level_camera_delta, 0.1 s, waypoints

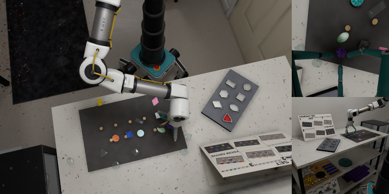R 128 1226 246, 0 100 0, 0 0 100, 44, tips 0 -28 168, 25 14 168, -24 14 168. Base. Camera 1242, -1 95 31, 100 1 0

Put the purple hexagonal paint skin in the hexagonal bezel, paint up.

R494504499501501500499t500500501i500500500m500500500 B500499500
